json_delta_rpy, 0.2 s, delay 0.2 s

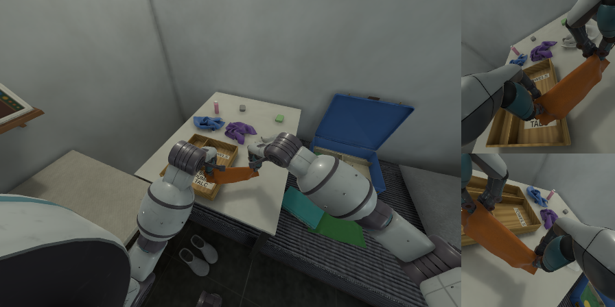R 601 85 125, 0 -1 -100, 78 63 -1, 0, tips 20 46 154, 29 64 155, 7 60 154. L 508 257 125, 0 -1 -100, -96 -26 0, 0, tips 20 -47 153, 30 -67 153, 6 -63 155. Base. Head 22 49. Camera 173 29 689, 61 25 -75, 37 -93 0

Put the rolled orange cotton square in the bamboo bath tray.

{"right": {"position": {"x": 9.5, "y": 28.2, "z": -0.1}, "rotation": {"roll": -0.4, "pitch": 0.0, "yaw": 4.7}}, "left": {"position": {"x": -3.5, "y": 17.3, "z": 0.3}, "rotation": {"roll": -0.4, "pitch": -0.1, "yaw": 5.5}}}
